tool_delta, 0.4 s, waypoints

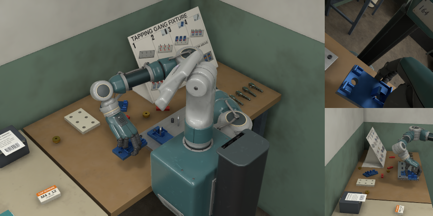R -122 1056 1110, -1 100 -1, 71 0 -70, 53, tips 15 12 124, 24 79 125, 6 79 125, -10 42 57, -22 41 52. Base. Camera 1159, 0 62 78, 100 0 0

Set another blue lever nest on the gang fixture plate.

R610496496500499575485t501521497i499490499m500489497r500500500l500500500 B500500500
